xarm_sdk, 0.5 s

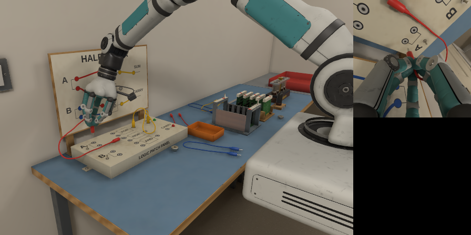R 732 106 119, 11 35 -93, 29 88 37, 8, tips 0 -8 146, 7 1 144, 7 12 149, -7 11 149, -8 1 144. Base. Camera 24 591 440, 56 -75 -35, -80 -61 1
arm.set_servo_cartesian([732.1, 106.1, 118.6, 158.4, -0.5, 162.1])
arm.set_gripper_position(40)
arm.move_thumb(0.0, -8.2, 146.2)
arm.move_index(7.3, 0.7, 144.2)
arm.move_middle(7.1, 12.2, 149.2)
arm.move_ring(-6.7, 11.1, 148.8)
arm.move_little(-7.6, 0.8, 144.0)
base.move(0.0, 0.0, 0.0)

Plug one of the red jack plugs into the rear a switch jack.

arm.set_servo_cartesian([727.8, 100.0, 107.2, 158.5, -0.8, 162.1])
arm.set_gripper_position(0)
arm.move_thumb(0.0, 2.5, 139.0)
arm.move_index(-5.8, 1.0, 136.3)
arm.move_middle(4.9, 6.5, 146.6)
arm.move_ring(-4.6, 6.8, 146.5)
arm.move_little(5.7, 0.9, 135.9)
base.move(0.0, -0.1, 0.0)
